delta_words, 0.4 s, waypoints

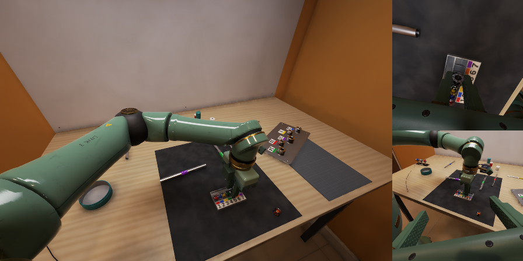R 285 255 52, -67 35 65, 63 -19 75, 110. L 117 440 285, -4 100 -3, 35 -1 -94, 20. Base. Camera 472, 0 59 81, 100 0 0

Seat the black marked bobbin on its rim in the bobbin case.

R right 0 L left 2 down 4 near 2 tipaway 1 close 4 B500500499
